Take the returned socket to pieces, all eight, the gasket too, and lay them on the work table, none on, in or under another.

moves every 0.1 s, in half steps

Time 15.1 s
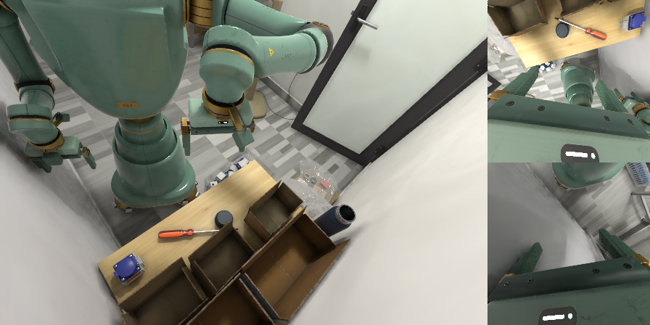C555 R400674345499600500597501523110e364645401 L509603327500600500403500477110e557561379

hold
R500494500e500496500 L500494502
R500484500e500486500 L500482502e498466508
R500470500e500472502 L500468502e495442511
R500456502e503462503 L500456502498500500500e493434513
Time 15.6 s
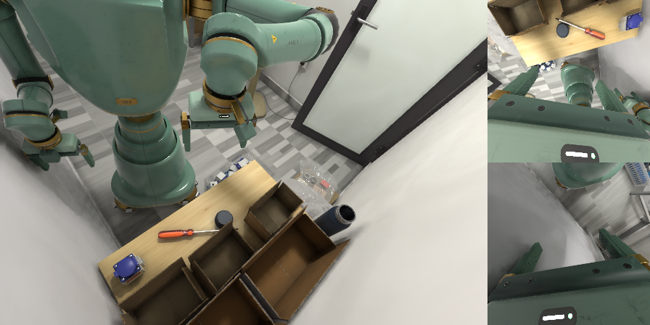C555 R400669345499600500597501523110e364642401 L509598327500600500403500477110e557554380

R500446502e465452475 L498446501e493432513
R500442500498500500500e437446453 L500442502e491430510
R498450500e462450470 L500450500e492438508
R500458500e493458494 L500458502e494450507
R501460502e504460501 L501460502e494452507
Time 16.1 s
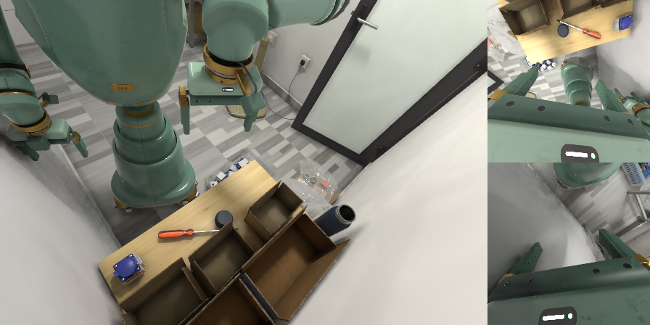C555 R400656345499600499597501523110e357629395 L509585327500600499403500477110e555537383

R500458502e502460500 L500460500e493452504
R498462501e502460500 L498462500e493454504
R498464500502500500500e497458497 L498464500e495456505
R500460500e480450483 L500460500e495452505
R500458500e460442469 L500458500e493450504
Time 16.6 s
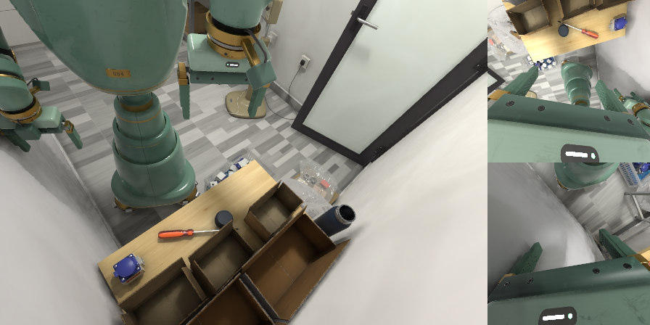C555 R400645345499600500597501523110e355618394 L509574327500600499403500477110e553524385

R498464501e454440468 L500464500e495452505
R494474499e456444470 L500476500502500500500e495460503
R500510498503500497500 L490502491502500499500e502508500 B500499500
R500506498 B500500499
L490494498498500500500 B500500500
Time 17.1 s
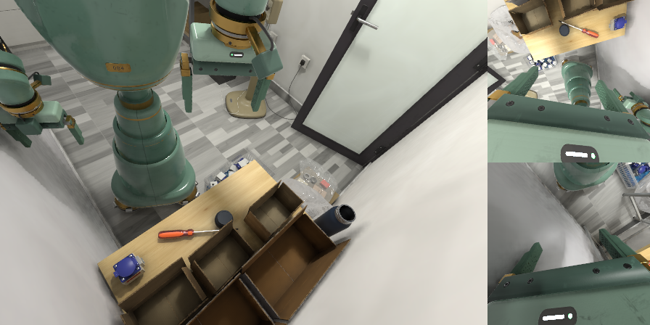C555 R402643347499600500597500523110e352613392 L510572328500600499403500477110e553521385

R499504498502500499500
hold
R491500494498500500500e505502505
R490498491498500500500e512504511 L495498495
Re519506515
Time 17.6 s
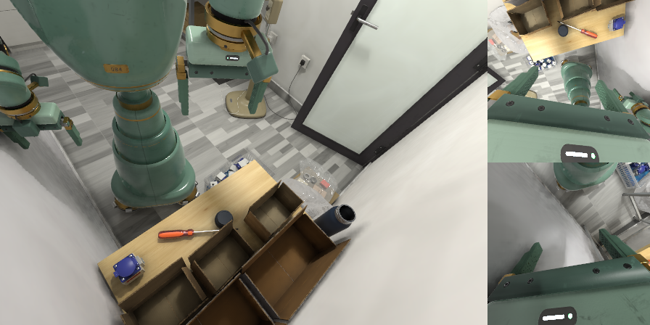C555 R400643346500600501597500523110e354614393 L508572327500600499403500477110e553521385

hold
hold
hold
hold
hold
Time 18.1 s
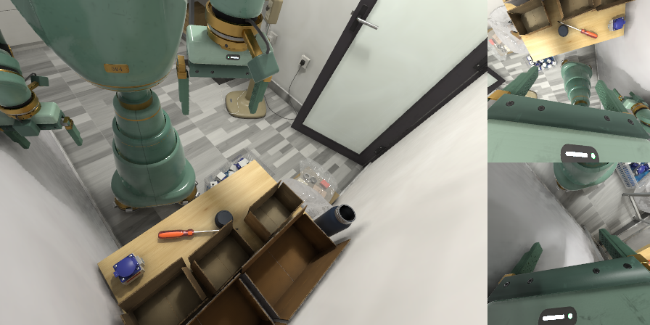C555 R401643346500600501597500523110e355614395 L509572327500600499403500477110e553521385

R502500499
R517504490500504498500
R547508470503508497500
R576510453504512493500
R597508444504512491500e589500450
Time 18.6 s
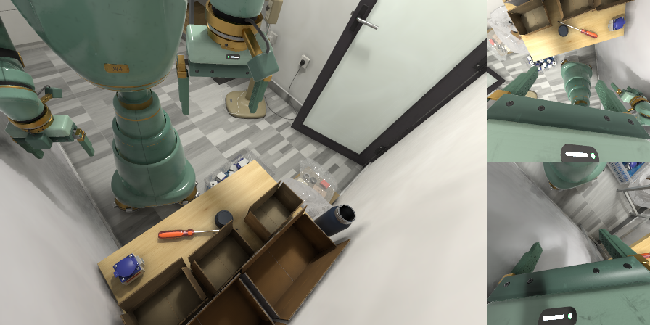C555 R413646339504600503599496516110e364615389 L509572327500600499403500477110e553521385

R599500449502510492500e590494454
R582494463501506494500e569492464
R546494481e536494480
Re512498495
hold
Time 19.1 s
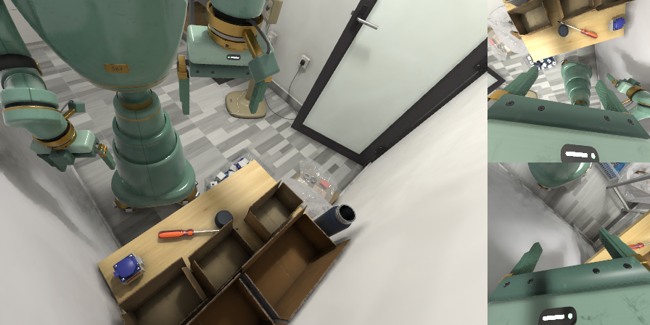C555 R427645332507600505599493513110e379613381 L509572327500600499403500477110e553521385

hold
hold
R500496500 L500496500
R500486500e500488502 L498486501e495470503
R500476500498500500500e501476504 L498476501e492452506
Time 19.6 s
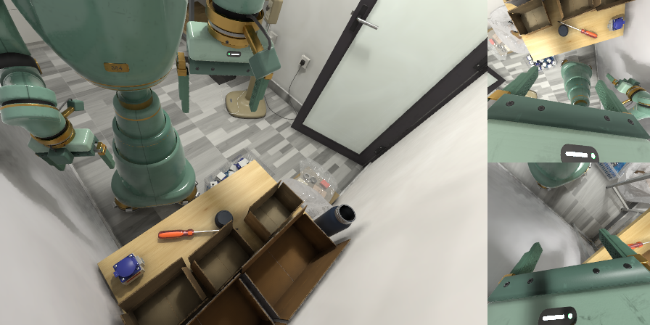C555 R427643332507600504599492513110e379613381 L509570327500600499403500477110e552519385

R500478502e506476508 L500478502e495458505
Re514490512 Le496478501
hold
hold
hold
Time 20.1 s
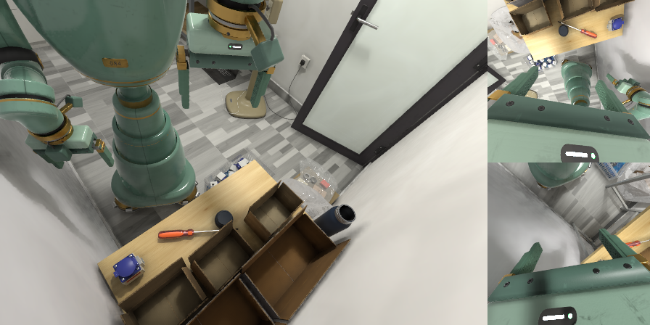C555 R427642332507600504599492513110e381610383 L509569327500600499403500477110e551513386

hold
B500500501
B500499506
B500499515
B500498526
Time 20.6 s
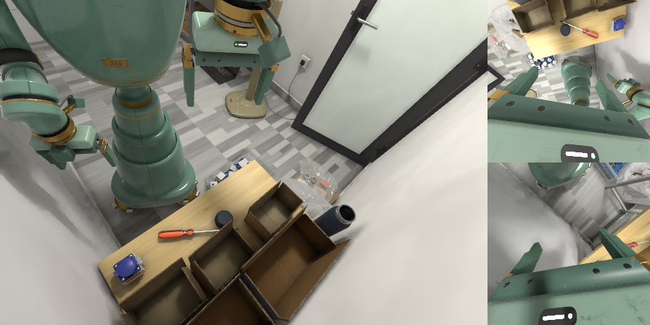C555 R429642332507600504598492516110e381610382 L511569329500600499403500474110e552513388

B500497536
B501496546
B501496554
B500495563
B500495569
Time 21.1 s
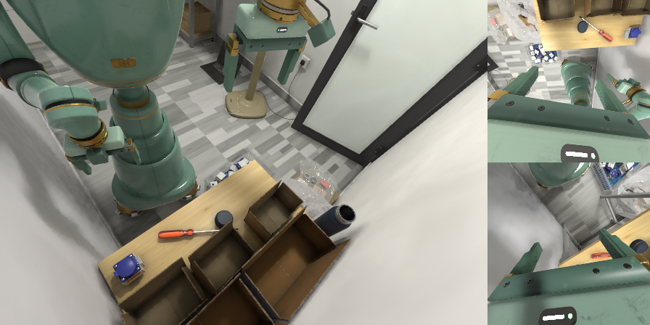C555 R446642333506600505593492535110e388610373 L527569347500600499410500455110e555513411

B501494573
B501494577
B501494579
B501494580
B501494579
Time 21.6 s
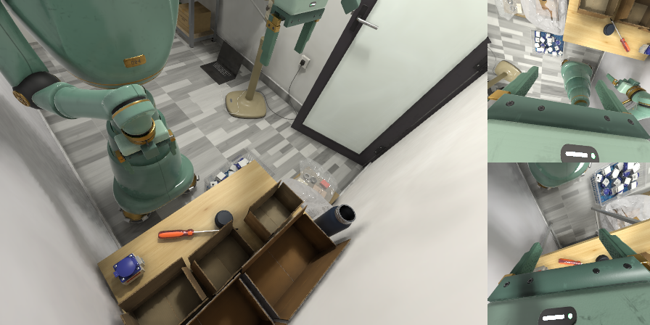C555 R469642340504600507579492560110e402610362 L543569377500600499427500431110e551513446

B501494577
B500494574
B500494569
B501495562
B501496554
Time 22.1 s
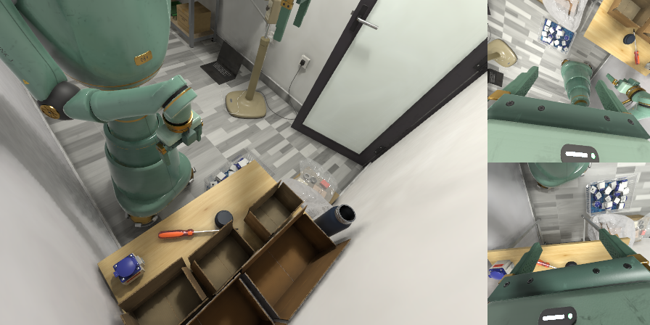C555 R487641352502600508561492579110e417610356 L548568406501600499447500415110e538513476

B500496546
B500497538
B500498527
B500499517
B501499507
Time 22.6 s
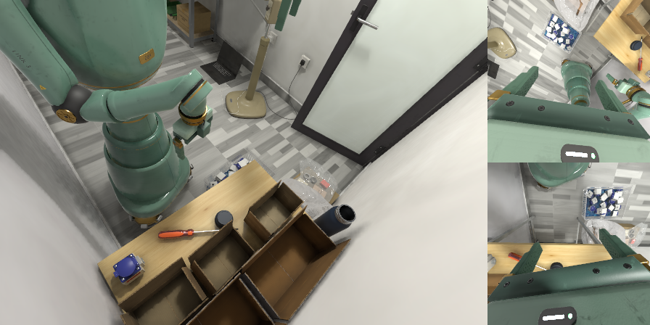C555 R493641358501600508552492585110e424610354 L549569419501600500457500410110e530513489

B504498501
B509495499
B515492499
B520490500
B523488500
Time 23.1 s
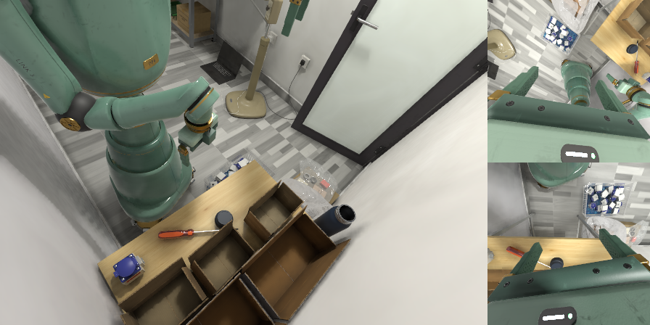C555 R498642351502600508552492585110e429610349 L554569412501600500457500410110e534513484

B525487499
B525487499
B523488500
B521490500
B517492500
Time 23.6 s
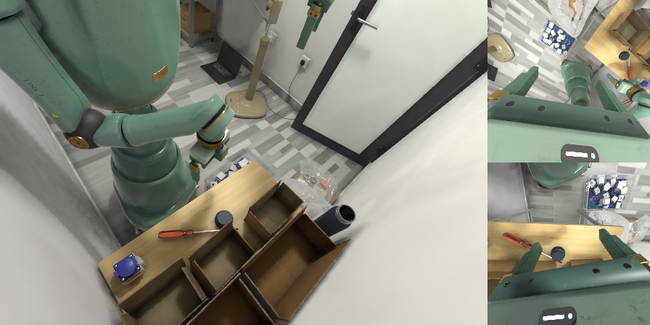C555 R506642340501600508552492585110e437610337 L562569401501600500457500410110e542513472

B511494500
hold
R498498501500500500500
hold
hold
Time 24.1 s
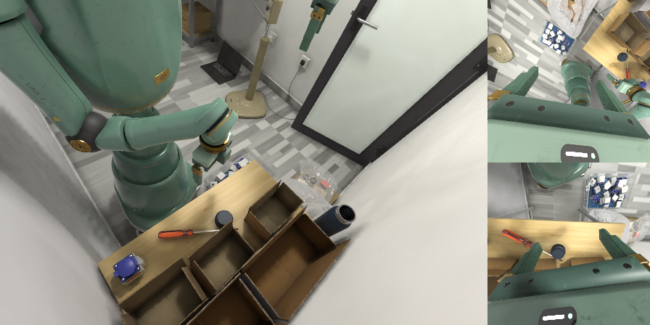C555 R508641339501600508552492585110e439610335 L563568400501600499457500410110e544513470

hold
hold
hold
R498498501
hold
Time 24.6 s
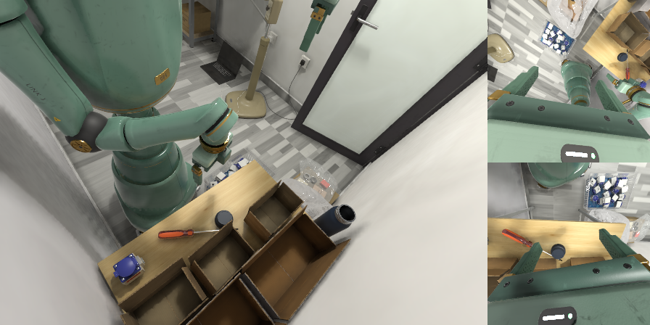C555 R508641339501600508552492585110e439610335 L563569400501600500457500410110e544513470

hold
hold
R500500494500506500500
R500502477502518500500
R498506452502536500500e494502500
R493512428502554500500e489502503
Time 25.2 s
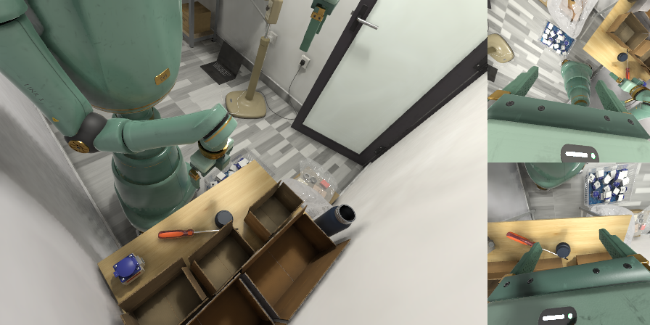C555 R507642333502600509564492576110e438610335 L563569400501600500457500410110e544513470

R484518407504570501500e485504500
R468522389503584503500e482504500
R451528374503594505500e480506499
R432534368500600506500e477504500
R413538369498602508500e475506502
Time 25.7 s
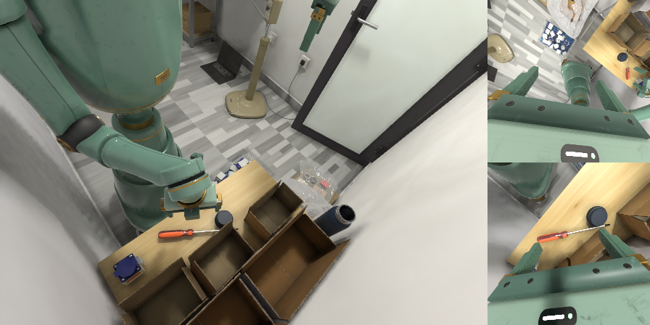C555 R497649303506599508600494507110e434611335 L563569400501600500457500410110e544513470

R400536380496598507500e473504501
R390536394496590509500e473504501
R392530413496578509500e477504502
R403526434494564509500e479504503
R421520451494550507500e483502504
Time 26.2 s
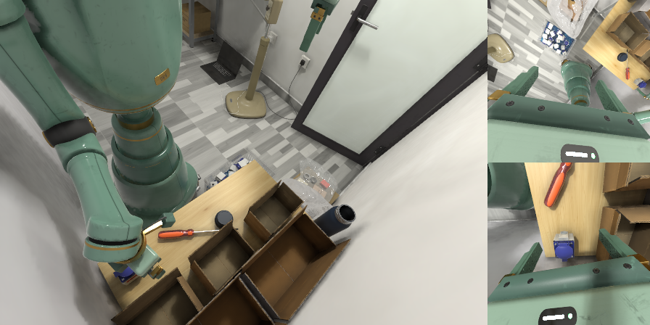C555 R469658277502600502576500435110e428612335 L563569400501600500457500410110e544513470

R449510473497530505500
R476504490497514503500
hold
hold
hold
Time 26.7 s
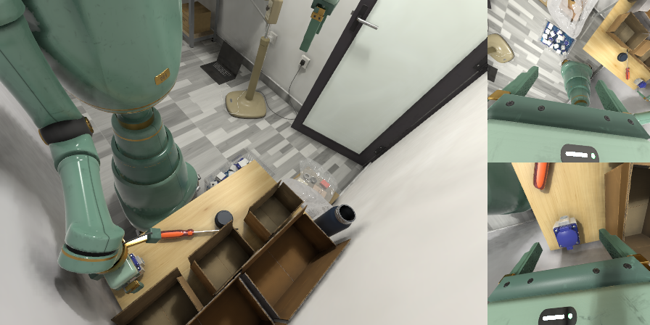C555 R462659274500600500566500424110e426612336 L563569400501600500457500410110e544513470

R500498500500500500474 L494508484500504500460
L488518464500510500460
L481532435500520500460
L474544413500528500460
L469550400500530500467
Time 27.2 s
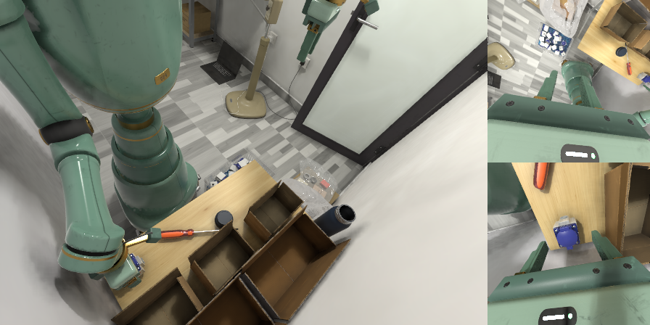C555 R462659274500600500566500424084e427612336 L559575387500600500445500417030e547516458

L467552395500532500500
L468552397498532500500
L470548404498530500500
L476538424498522500500
L485524453498514500500
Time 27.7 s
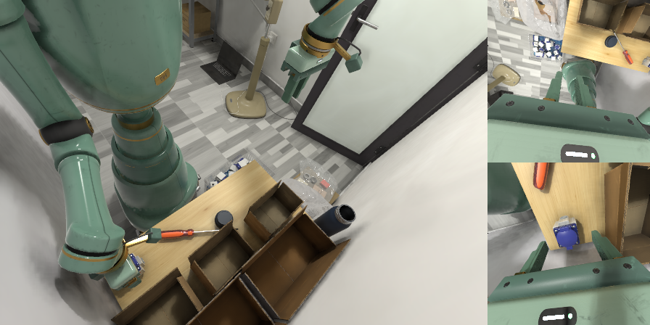C555 R463659274500600500566500424084e427612336 L552588361500600501425500434025e547525433

L491510477498508500500
hold
hold
hold
R496510501
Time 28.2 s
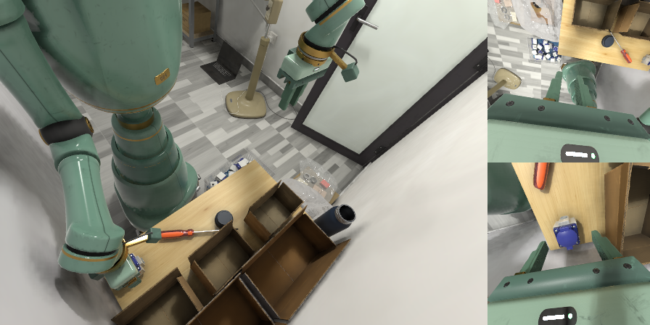C555 R462659274500600500566500424084e427612336 L551590358500600500423500437025e547526430

R493524502
R491542502
R493554502
R496558501
R498556501
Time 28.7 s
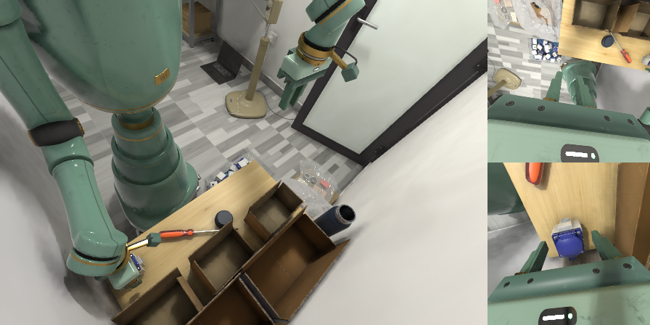C555 R461671274500600500566500424084e422612334 L551590358500600500423500437025e547526430

R498542500
R498526501
R500512502
hold
hold
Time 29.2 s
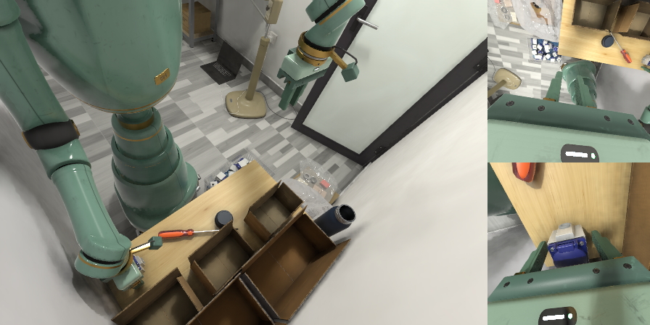C555 R461678274500600500566500425084e420612333 L551590358500600500423500437025e547526430

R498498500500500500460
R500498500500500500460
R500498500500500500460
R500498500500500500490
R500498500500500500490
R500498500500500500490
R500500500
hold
